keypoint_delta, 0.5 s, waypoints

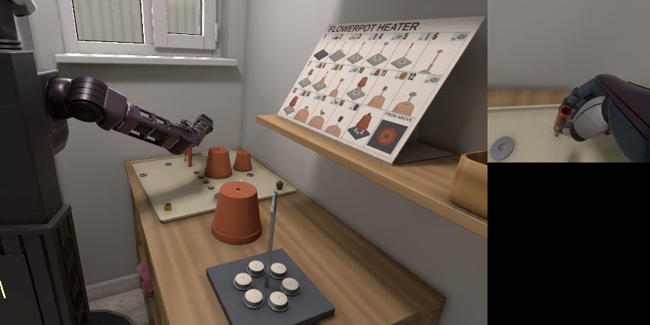R -248 462 1334, -49 87 1, 2 0 100, 10, tips 12 28 105, 20 51 106, 5 50 105, -8 34 48, -18 34 44. Base. Camera 1319, 2 37 93, 100 -5 0

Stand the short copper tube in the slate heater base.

R503499500497498508497498488t504518494i498488495m500493497r500500500l500500500 B500500500
